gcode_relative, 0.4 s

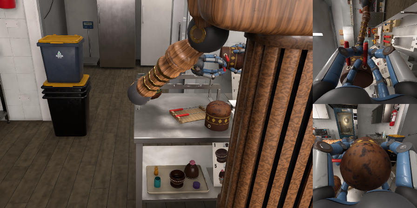R 744 -107 333, 21 98 0, 70 -15 -70, 124, tips 0 -71 179, 73 2 179, 0 73 179, -70 2 179. L 656 -19 303, -19 -98 -6, -69 17 -70, 33, tips 0 27 178, 25 -1 178, 1 -26 177, -25 0 178. Base. Camera -732 461 697, 91 -8 -41, -7 -100 3

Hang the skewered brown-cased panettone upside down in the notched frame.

T1 G91 G1 X0.0 Y0.3 Z0.0 A0.0 B0.0 C0.0 S109.4
T2 G91 G1 X29.0 Y42.6 Z7.8 A-0.4 B-0.3 C-0.3 S33.2
T2 M100 (index) 2.6 0.2 -0.1
T2 M100 (middle) 0.3 0.9 0.6
T2 M100 (ring) -1.0 0.1 0.0
